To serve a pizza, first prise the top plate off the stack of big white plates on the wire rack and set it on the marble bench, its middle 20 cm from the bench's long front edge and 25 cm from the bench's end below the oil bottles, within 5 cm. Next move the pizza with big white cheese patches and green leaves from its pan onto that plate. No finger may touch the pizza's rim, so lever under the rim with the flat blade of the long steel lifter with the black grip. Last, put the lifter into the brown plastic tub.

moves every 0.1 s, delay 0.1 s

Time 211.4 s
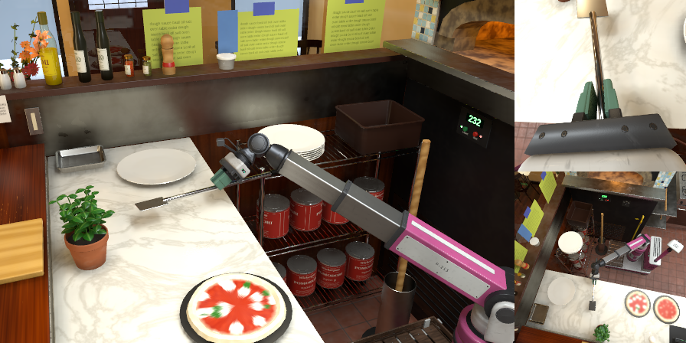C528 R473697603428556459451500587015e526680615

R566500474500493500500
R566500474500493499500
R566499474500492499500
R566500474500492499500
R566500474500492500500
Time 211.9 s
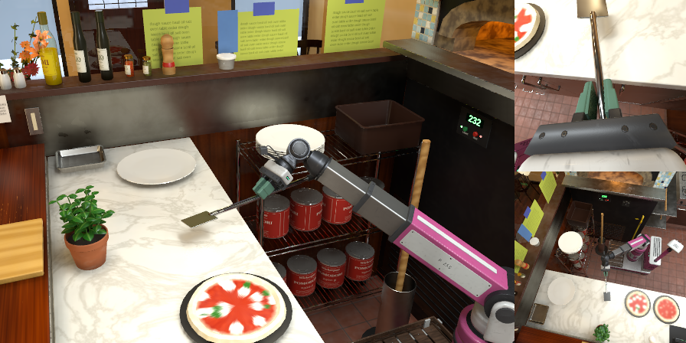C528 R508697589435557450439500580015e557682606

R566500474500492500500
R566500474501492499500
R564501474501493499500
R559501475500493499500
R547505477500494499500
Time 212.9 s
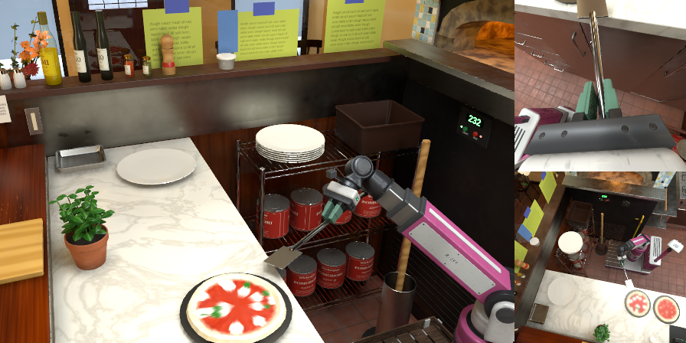C528 R559706564448559439424499565015e604691586

R506506492
hold
hold
R498497498502496503500
R496495495505492506500
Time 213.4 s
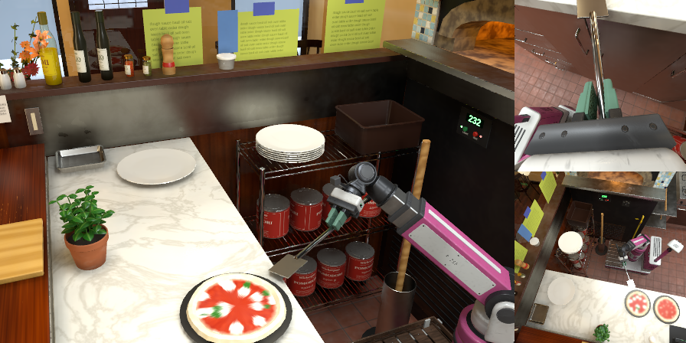C528 R561708561448560439423499564015e605693585

R496494493507491507500
R497494492506492506500
R499496491504494504500
R502498492502497502500
R504499491501499501500
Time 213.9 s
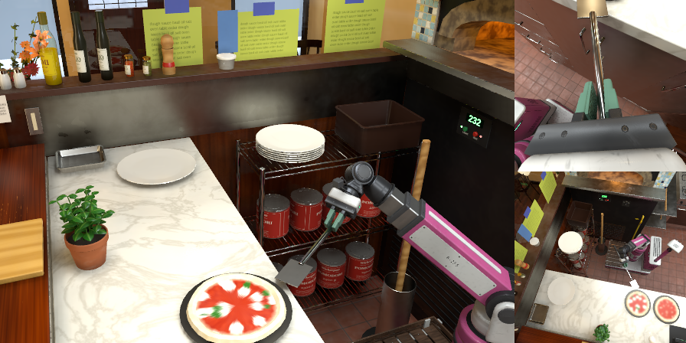C528 R559706557451560437416485552015e602691582

R504499490501500500500
R504499490502500499500
R503500493
R502500496502500499500
R501501498502500498500
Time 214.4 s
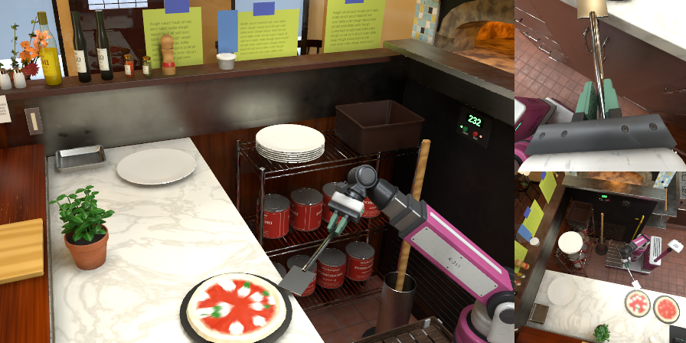C528 R560707552451562439415484551015e603691577

R499500499502500498500
R497500498502499499500
R495499497
R494499497
R493499497
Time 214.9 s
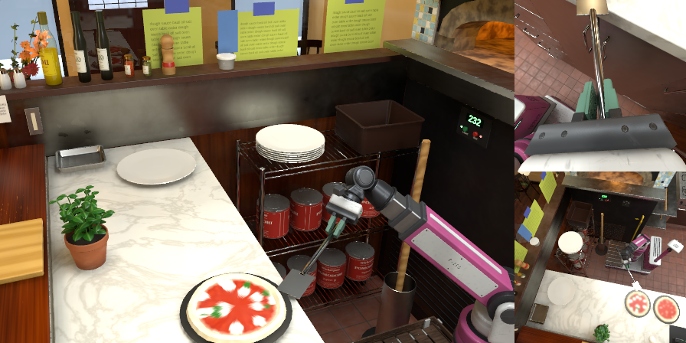C528 R558707550453565440415484550015e601691575

R494498497
R497498498
hold
hold
hold
R466498478501500500500
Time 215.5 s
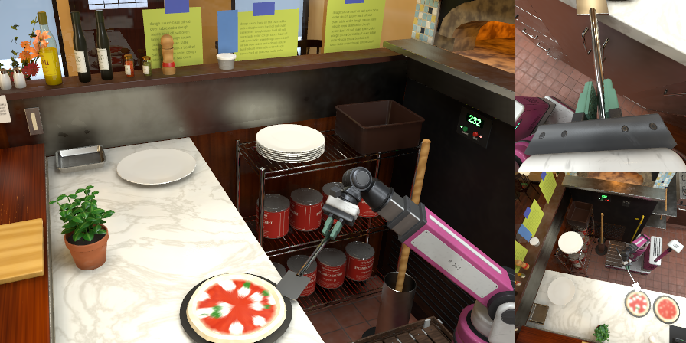C528 R556707548453565440415484550015e599690573

R432498455
R416498444501500500500
R410498441
R402498437
R429498454
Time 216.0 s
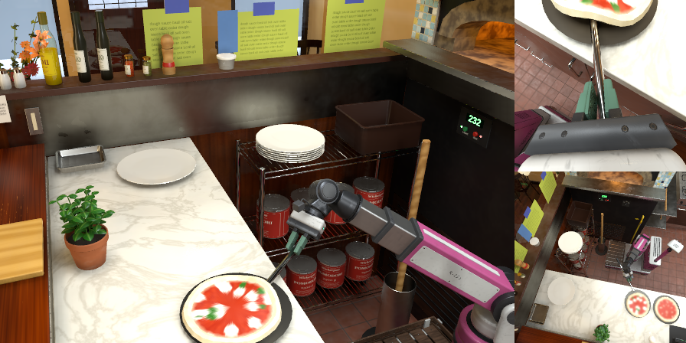C528 R524707526453566441415484550015e568688554

R471497481
R498497499
hold
hold
R501495501498500501500
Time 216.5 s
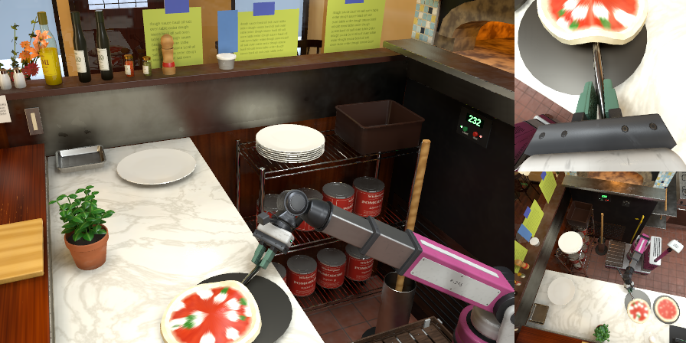C528 R506707514453566441415483550015e551687543

R502491502496500503500
R502488504493500505500
R501487507492501505500
R500486513492502505500
R499485521492502505500
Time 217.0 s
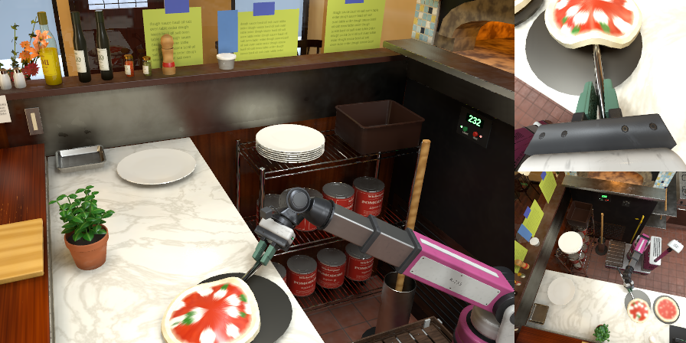C528 R506704515450559437416483551015e553687546

R498483531492503506500
R496483540493505505500
R494485550495506504500
R492487558496507503500
R490490563497508503500
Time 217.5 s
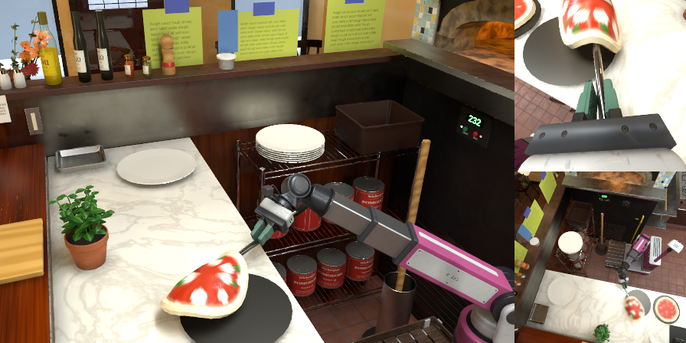C528 R504697533442549435421483559015e554685562

R489493564498508502500
R487496565499508501500
R485497565499508501500
R484498564499507502500
R483498563499507502500
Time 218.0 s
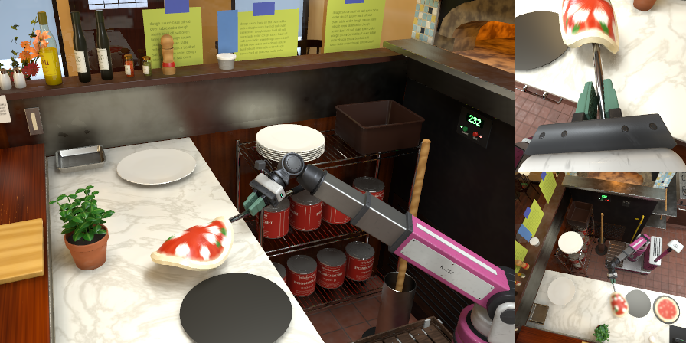C528 R496695566433548444430483569015e551684588

R482498563499507502500
R480498563499508501500
R479497563498507501500
R478497562498507502500
R476498562499507502500
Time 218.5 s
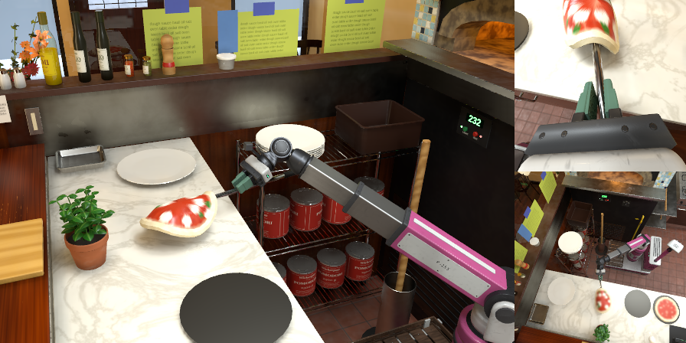C528 R486695600426548452439484578015e542683614

R475498562500507502500
R474498561499507502500
R474497561499506502500
R472498561499506502500
R471498560499506502500
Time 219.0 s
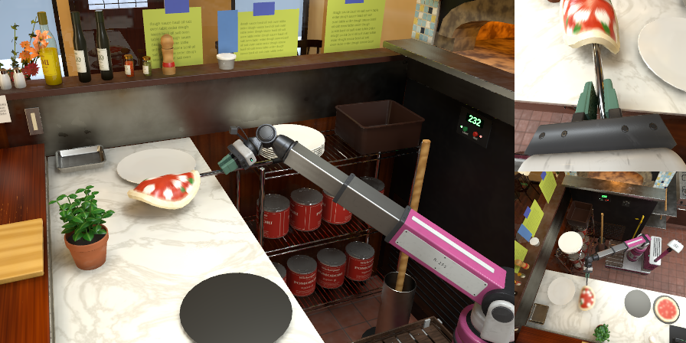C528 R471695632421548461449484584015e530682640

R470497560499506502500
R469497559499506502500
R469498558499506502500
R470498553500506501500
R474499546501505500500
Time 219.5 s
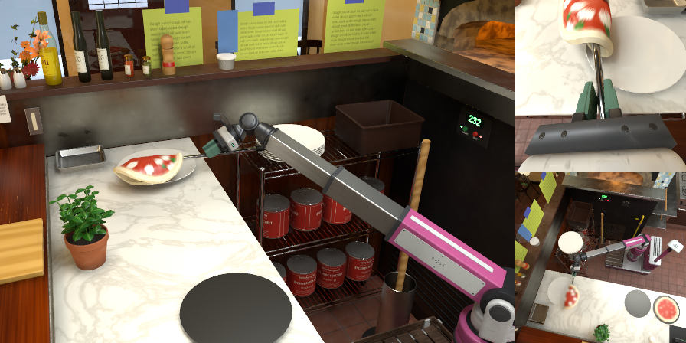C528 R454695664418548469458484589015e514682666

R479501538501504499500
R485504529501503498500
R492506521501502497500
R500507513502501496500
R506507508502500496500
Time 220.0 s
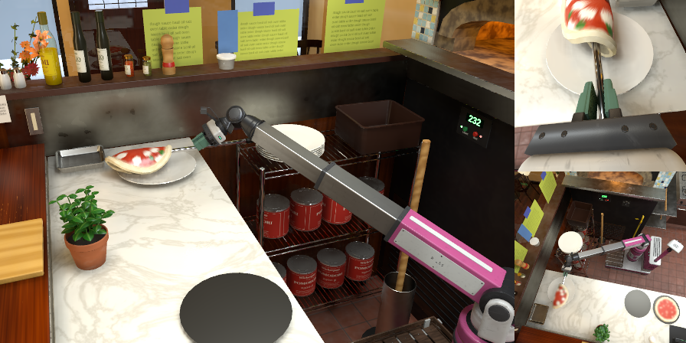C528 R443698682419553476463484591015e502681680

R510507505502500496500
R513507505501500496500
R516506506501500497500
R519505508501500498500
R528501511501500498500
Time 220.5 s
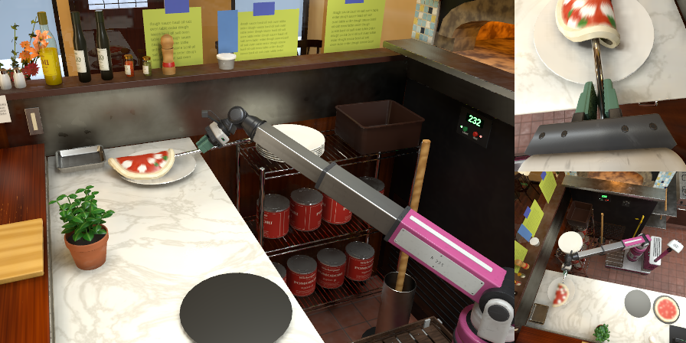C528 R448703686423560479462483591015e505682682

R538497514501500497500
R550495519501500496500
R559494523501500497500
R568493526501500498500
R572492528
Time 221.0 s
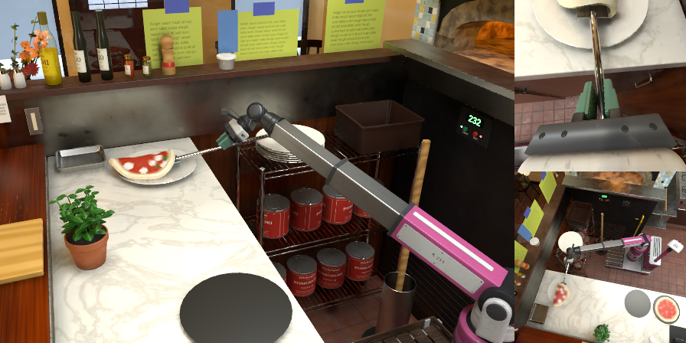C528 R470702695425563480461483591015e524681689

R568493527
R558494523
R535496514
hold
hold
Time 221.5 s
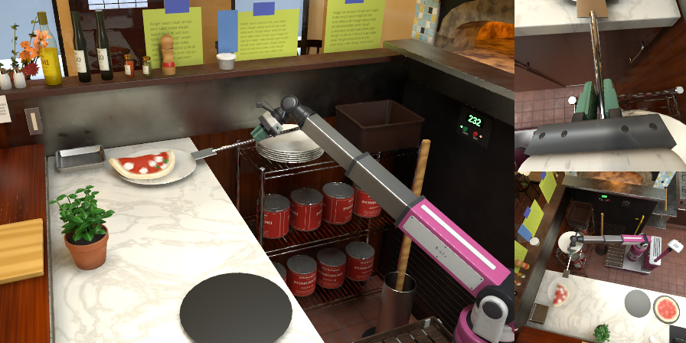C528 R501700707426564480461483591015e553679700

hold
hold
R501498501
R498494502499499502500
R493487504497497506500
R489481506495496509500
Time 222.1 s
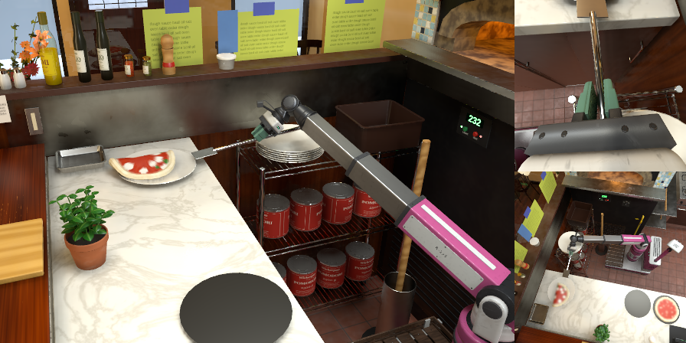C528 R500699707425563480461483591015e552678700

R486478508494496511500
R485476508494496513500
R485475508494496513500
R485475509494496513500
R484475509494496513500
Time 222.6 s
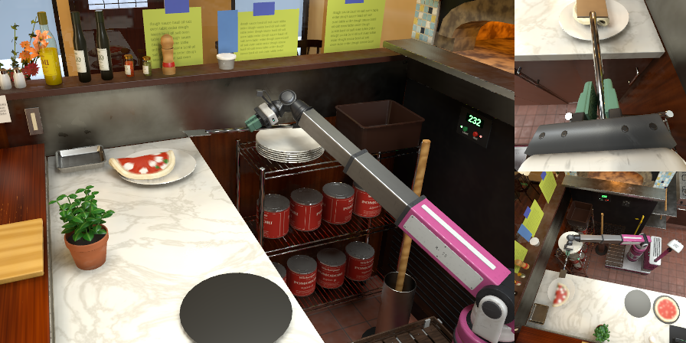C528 R492687711416542466457484589015e547676711

R486477508494496512500
R489481506495496510500
R493487504497497507500
R497493502499499503500
hold
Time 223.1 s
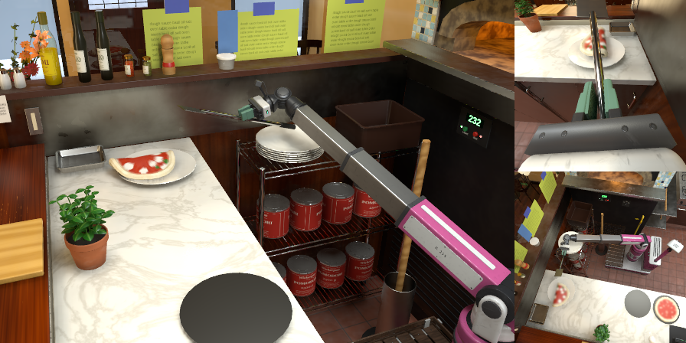C528 R485678714413524458454484587015e543676717

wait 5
R501499500
hold
hold
hold
R505503501504500498500
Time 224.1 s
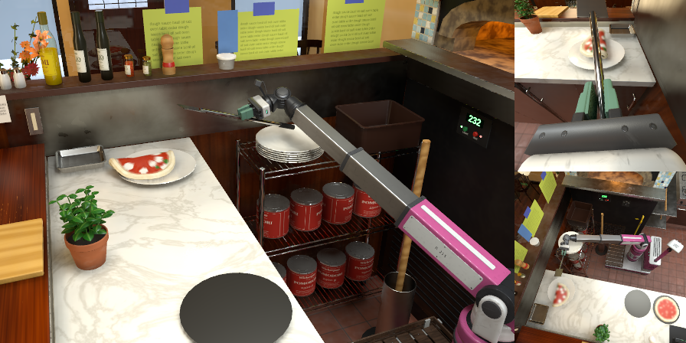C528 R485678714412523458454484587015e543676717

R509508503508501494500
R513513504511502491500
R515517505514502490500
R516519505516501489500
R513518504515501489500
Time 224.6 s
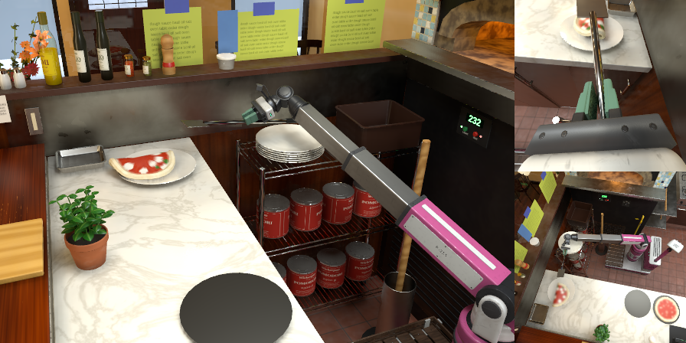C528 R490685715416542466453474584015e546675715

R507516501512501492500
R501515498509501495500
R497514497508501496500
R494513496507500497500
R492512495505500498500
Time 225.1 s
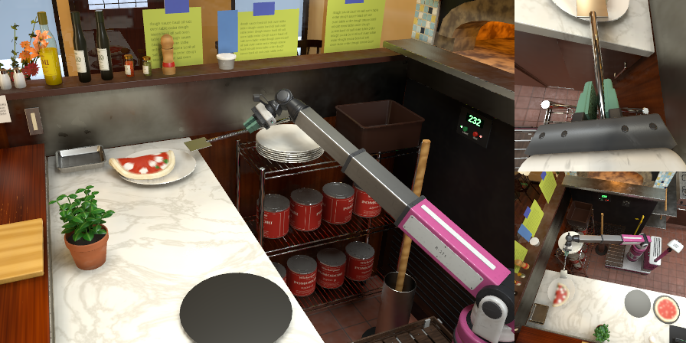C528 R492694715422558478450463579015e546676709

R492511495504500498500
R495506497503500499500
hold
hold
hold
R497500498501499501500
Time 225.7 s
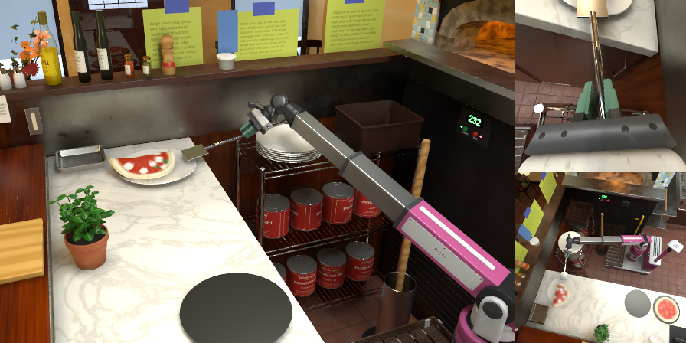C528 R488698713423561481450460577015e542679706

R492503496502499502500
R490504496503500502500
R491502496503500502500
R491501495
R490501495501500501500
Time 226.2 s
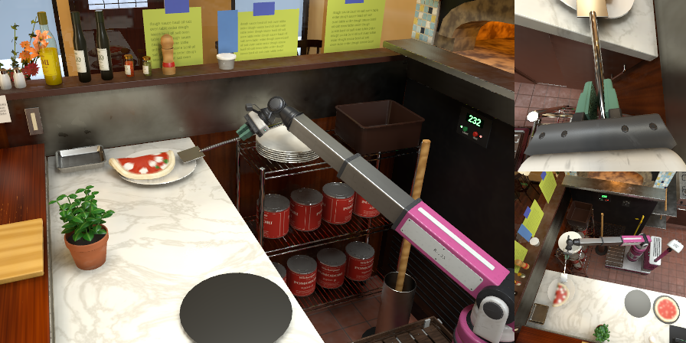C528 R484700711421559482450456575015e539681703

R489501496501500501500
R489500496
R490500496500500501500
R490501495
R489502493499501502500
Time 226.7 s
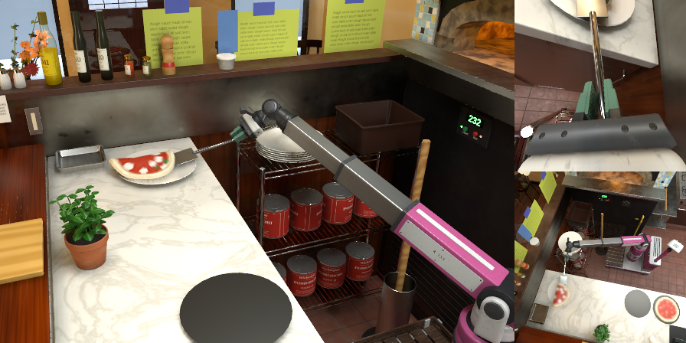C528 R478702708420558483451454574015e533683700

R489503491499502502500
R489503491499502502500
R491502492499502502500
R495501496499501502500
hold
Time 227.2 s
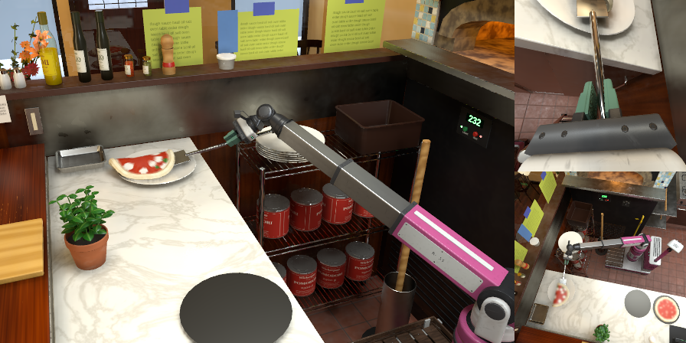C528 R472704703418555485455454577015e529687695

R501498500
hold
hold
hold
R496500497499501501500
R490503493499501503500
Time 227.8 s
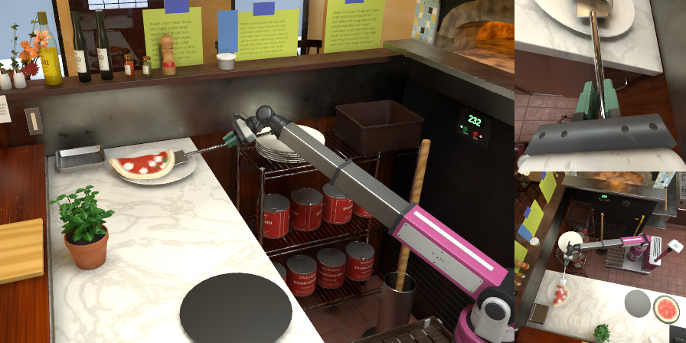C528 R471705703417554484456454577015e529687695

R486504490499501503500
R485503490499501503500
R484501490499501502500
R483500490499501501500
R484500491499501501500
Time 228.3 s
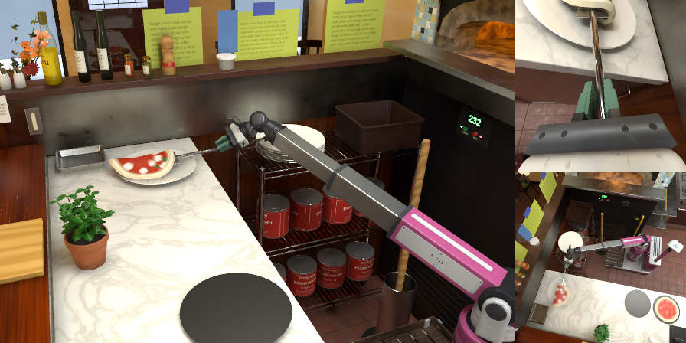C528 R463707697415551485459454579015e523690690

R487499492
R493498496500501501500
hold
hold
hold
R491499494
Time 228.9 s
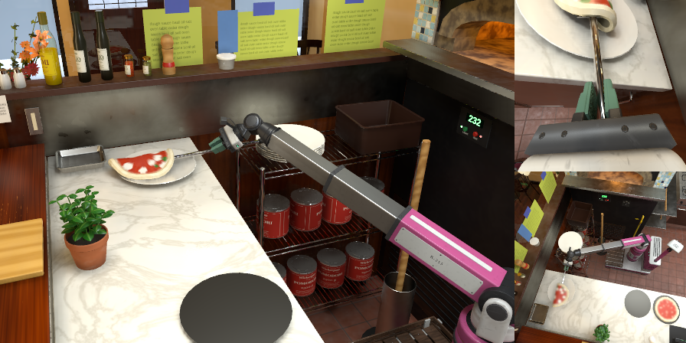C528 R458707695415550486460454579015e518691687

R479499488500501501500
R472498485
R473498485499501501500
R480497488498501501500
R488494491498500500500
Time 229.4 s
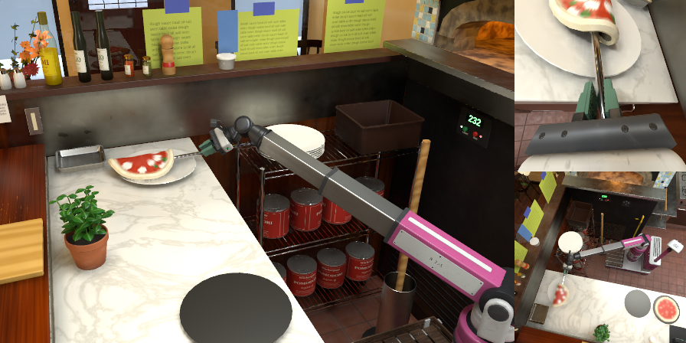C528 R447707689414549487462454580015e509691681

R498491491498500500500
R504489489498500500500
R507492486498499500500
R508495485498498501500
R508497485
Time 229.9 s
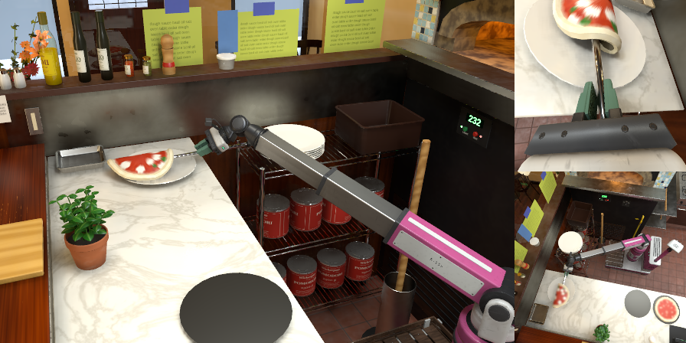C528 R446704682415550486461457582015e507688676

R508497485499498501500
R508497485499497500500
R508497486
R505501491497499498500
R501504499496499496500
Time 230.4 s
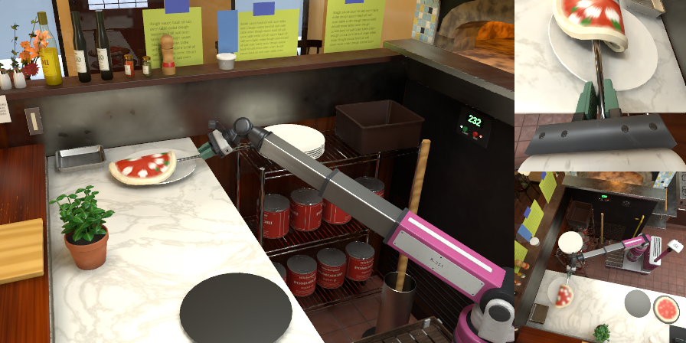C528 R449704674415550482458458581015e510688670

R496503512
R493499522500498500500
R490497527501498501500
R490498525502498501500
R495498516
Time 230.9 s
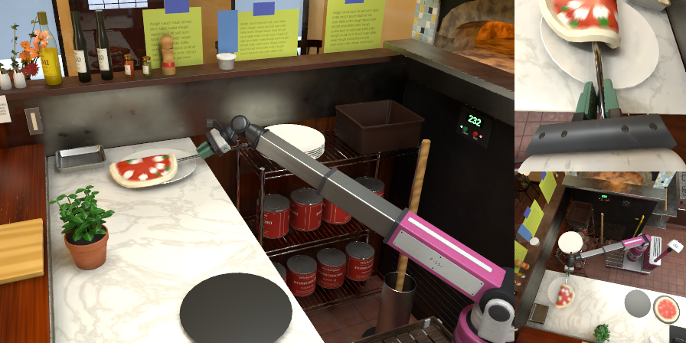C528 R446706682418553479455462580015e505688680

hold
hold
hold
R501494497498502503500
R502489494495504505500
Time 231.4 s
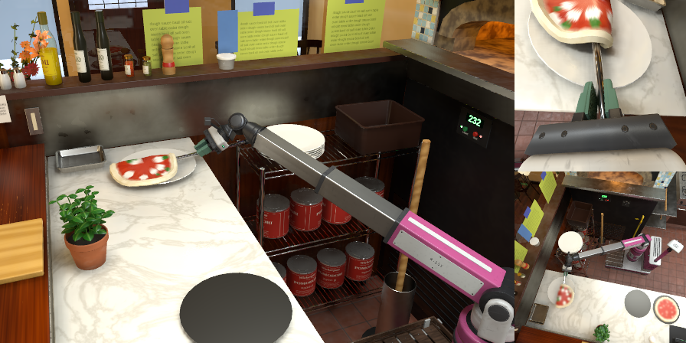C528 R445706685418553479454461580015e504688681

R505483494495504505500
R507478496496503505500
R508475496496502505500
R508477497496502506500
R506488504497502504500
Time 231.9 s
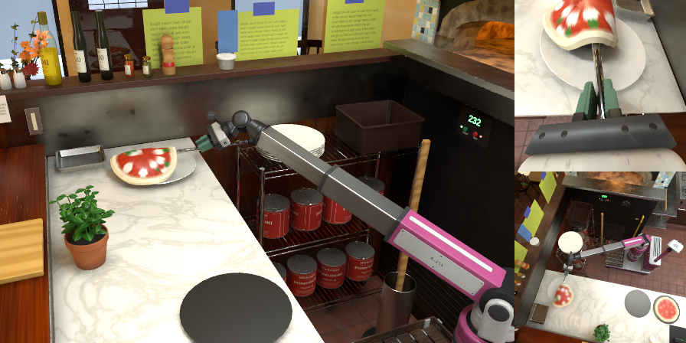C528 R447698682414546480461464585015e508684678

R503502513497503503500
R501509517498503502500
R501510515498502501500
R505508510498501499500
R510507507497501496500
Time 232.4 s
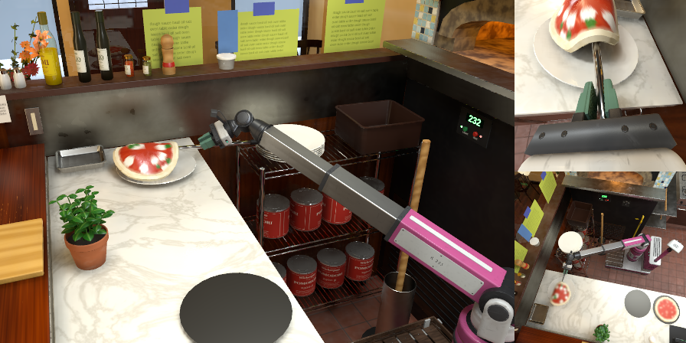C528 R448699687412544482465466587015e510686682

R513507504497501494500
R513507504497500494500
R512507504497500494500
R511506504497500494500
R507503502
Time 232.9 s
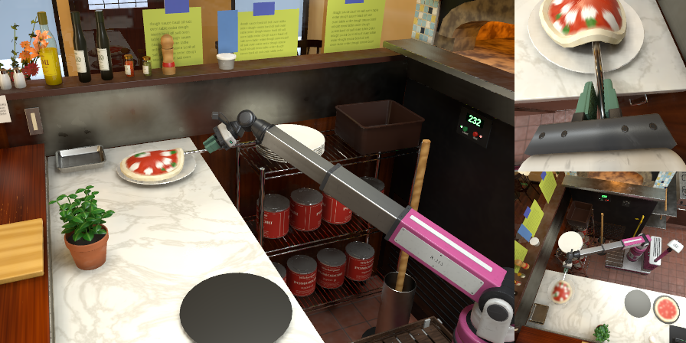C528 R454705690419555481463475589015e513687685

R503500501499500499500
hold
hold
R504499501500500500500
R511499504501500499500
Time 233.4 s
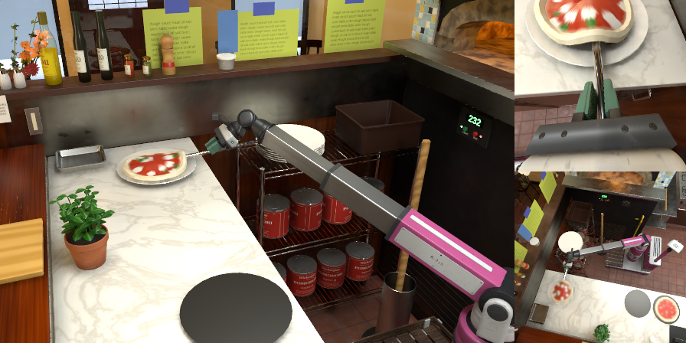C528 R455706690420558481462477590015e513687685

R536495514501500498500
R563490524501500497500
R579488530501500497500
R579488530501500498500
R572485528
